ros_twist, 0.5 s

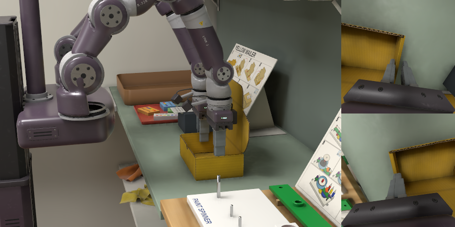R 422 -181 79, 0 0 -100, 2 100 0, 0. L 432 29 59, 0 5 -100, 2 100 5, 20. Base. Camera -5 -1613 584, 19 95 -26, 98 -21 -2

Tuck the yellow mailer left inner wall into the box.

right_twist: {linear: {x: 0.000, y: 0.001, z: 0.000}, angular: {x: 0.00, y: 0.00, z: 0.00}}
right_gripper: {position: 0.000}
left_twist: {linear: {x: -0.001, y: 0.001, z: -0.027}, angular: {x: 0.00, y: 0.00, z: 0.00}}
left_gripper: {position: 0.019}
cmd_vel: {linear: {x: 0.000, y: 0.000}, angular: {z: 0.000}}
